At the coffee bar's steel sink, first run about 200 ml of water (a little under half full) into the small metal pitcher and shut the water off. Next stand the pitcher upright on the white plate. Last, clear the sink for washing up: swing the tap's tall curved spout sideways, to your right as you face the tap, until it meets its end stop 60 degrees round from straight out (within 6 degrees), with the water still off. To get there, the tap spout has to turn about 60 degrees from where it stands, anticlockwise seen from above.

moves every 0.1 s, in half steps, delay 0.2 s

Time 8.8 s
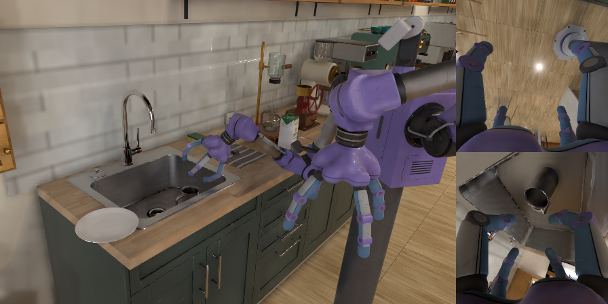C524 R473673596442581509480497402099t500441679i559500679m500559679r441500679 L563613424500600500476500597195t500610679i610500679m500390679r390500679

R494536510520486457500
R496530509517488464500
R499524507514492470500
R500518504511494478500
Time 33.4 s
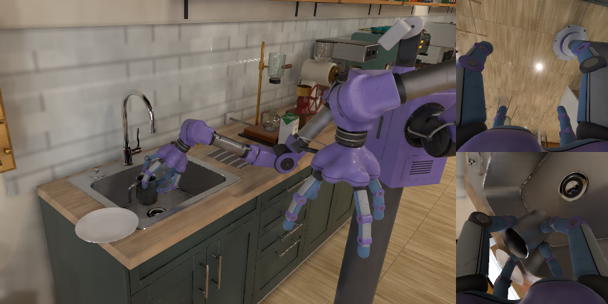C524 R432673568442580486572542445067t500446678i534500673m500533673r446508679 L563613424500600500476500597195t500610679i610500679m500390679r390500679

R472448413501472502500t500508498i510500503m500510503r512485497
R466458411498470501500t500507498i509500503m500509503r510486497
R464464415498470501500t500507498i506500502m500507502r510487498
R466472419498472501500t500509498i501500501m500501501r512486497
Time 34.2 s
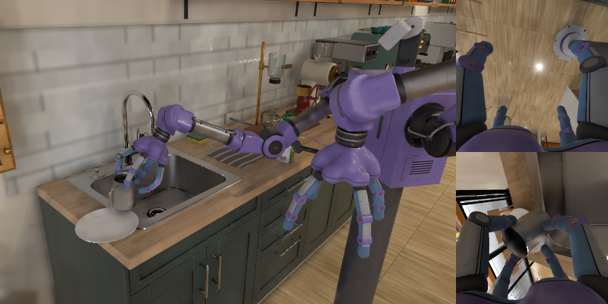C524 R420657531452580465587542476075t500445679i541500676m500540675r445507679 L563613424500600500476500597195t500610679i610500679m500390679r390500679

R484510445t500511497i503500501m500503501r517485495
R486512453499500503500t500509498i505500502m500505502r515486496
R487510459i505500502m500505502r514486496
R491508466
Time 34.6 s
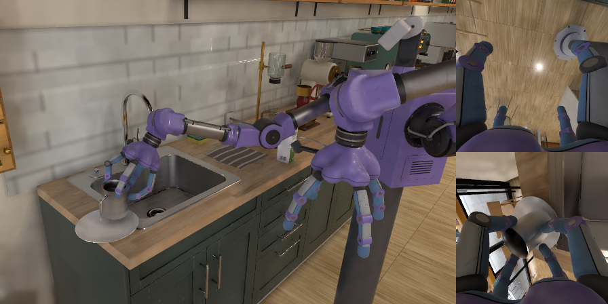C524 R417658519453581464588542479072t500445678i538500674m500537674r445507679 L563613424500600500476500597195t500610679i610500679m500390679r390500679

R493508474i501500500m500501500r515486496
R494504485
Rt500512497i498500499m500498499r516485495
Rr517485495
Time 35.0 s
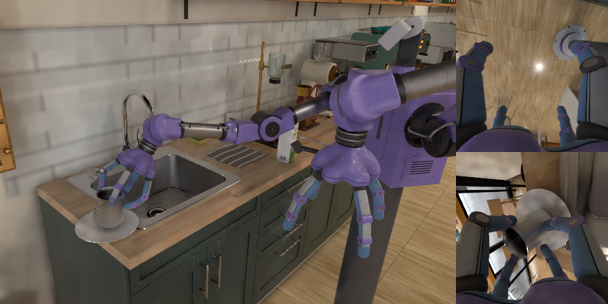C524 R415660512453580464588542479076t500445679i541500676m500540676r445507679 L563613424500600500476500597195t500610679i610500679m500390679r390500679

hold
hold
hold
hold
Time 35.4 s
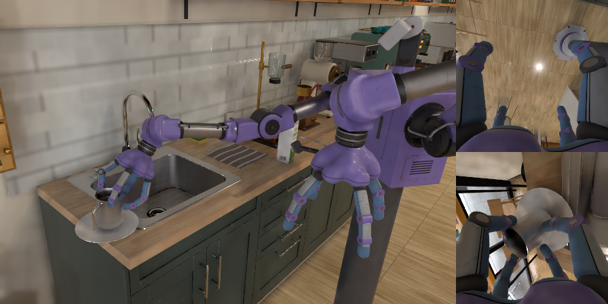C524 R414660512453580464588543479075t500445679i540500675m500539675r445507679 L563613424500600500476500597195t500610679i610500679m500390679r390500679

hold
hold
R502500499
R504504498
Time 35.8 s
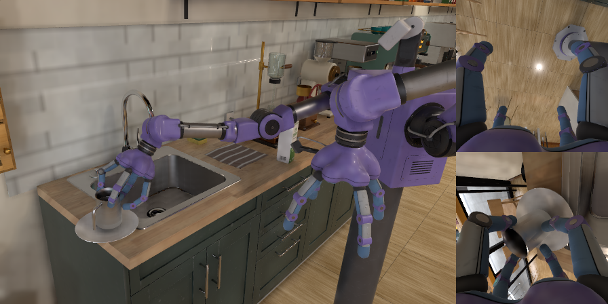C524 R414660512452580464588543479075t500445679i540500675m500539675r445507679 L563613424500600500476500597195t500610679i610500679m500390679r390500679

R503508496
R501508497
R500508500
R500508500
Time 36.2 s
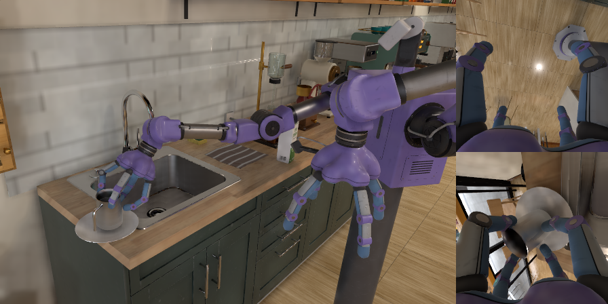C524 R415662511453580464588542479075t500445679i540500675m500539675r445507679 L563613424500600500476500597195t500610679i610500679m500390679r390500679

R500510500
R500510500
R500510500
R501514502
